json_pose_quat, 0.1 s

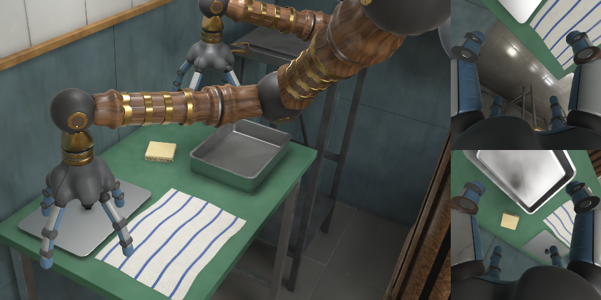R 627 -227 240, 0 0 -100, 0 100 0, 195, tips 0 -110 179, 109 0 179, 0 109 179, -109 0 179. L 584 343 185, 0 0 -100, 0 -100 0, 195, tips 0 110 179, 110 0 179, 0 -110 179, -110 0 179. Base. Camera -16 929 926, 37 -75 -54, -87 -48 7
{"right": {"position": [0.627, -0.227, 0.240], "rotation": [0.000, 0.001, -1.000, 0.001], "gripper": 0.195, "thumb": [0.000, -0.110, 0.179], "index": [0.109, 0.000, 0.179], "middle": [0.000, 0.109, 0.179], "ring": [-0.109, 0.000, 0.179]}, "left": {"position": [0.584, 0.343, 0.185], "rotation": [0.000, 1.000, 0.001, 0.000], "gripper": 0.195, "thumb": [0.000, 0.110, 0.179], "index": [0.110, 0.000, 0.179], "middle": [0.000, -0.110, 0.179], "ring": [-0.110, 0.000, 0.179]}, "base": [0.000, 0.000, 0.000]}

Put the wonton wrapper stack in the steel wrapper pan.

{"right": {"position": [0.630, -0.231, 0.239], "rotation": [0.001, 0.000, -1.000, 0.000]}, "left": {"position": [0.586, 0.340, 0.185], "rotation": [-0.001, 1.000, 0.000, -0.001]}, "base": [0.000, 0.000, -0.001]}
